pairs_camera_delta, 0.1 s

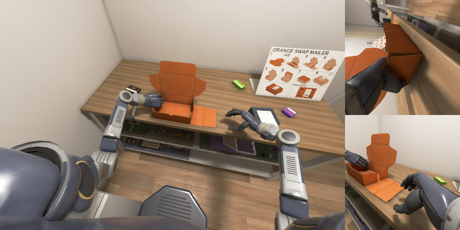R 305 34 659, -61 22 76, -10 -97 21, 55, tips 15 10 125, 21 80 125, 4 81 125, -13 81 122, -27 83 109. L -94 -76 794, 18 -13 97, -98 -14 16, 3, tips 11 -39 123, 17 -56 124, 3 -57 126, -13 -58 121, -27 -59 109. Base. Head 12 53. Camera 615, 0 -60 -80

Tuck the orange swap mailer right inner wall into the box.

R: position x=-5 y=+4 z=+8 rotation rx=-0.1 ry=-0.2 rz=-0.2 grip=-4 thumb thumb_x=+0 thumb_y=+4 thumb_z=+0 index index_x=+0 index_y=-1 index_z=+0 middle middle_x=+0 middle_y=-1 middle_z=+0 ring ring_x=+0 ring_y=-1 ring_z=+0 little little_x=+0 little_y=+0 little_z=+0 | L: position x=-1 y=-1 z=+0 rotation rx=-0.6 ry=+2.0 rz=-1.5 grip=-3 thumb thumb_x=+10 thumb_y=-40 thumb_z=-24 index index_x=+3 index_y=+19 index_z=-9 middle middle_x=+1 middle_y=+12 middle_z=-5 ring ring_x=+1 ring_y=+4 ring_z=-2 little little_x=+0 little_y=+2 little_z=-1 | base forward=+0 left=+0 turn_left=+0.0
